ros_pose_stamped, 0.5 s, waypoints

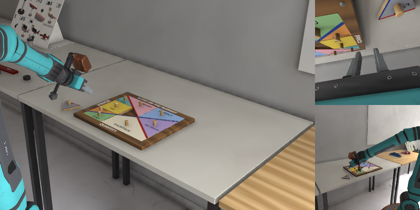R 483 386 89, 72 28 -64, -37 93 -1, 30. Base. Camera -124 -1105 776, 48 76 -43, 85 -53 1
pose: {position: {x: 0.4826, y: 0.3862, z: 0.0888}, orientation: {x: -0.170, y: 0.889, z: 0.075, w: 0.418}}
gripper: {position: 0.0296}
base: {forward: 0.0000, left: 0.0000, turn_left: 0.000}

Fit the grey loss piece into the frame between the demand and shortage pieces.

pose: {position: {x: 0.4125, y: 0.4351, z: 0.0694}, orientation: {x: -0.267, y: 0.868, z: 0.125, w: 0.399}}
base: {forward: -0.0001, left: 0.0000, turn_left: 0.000}
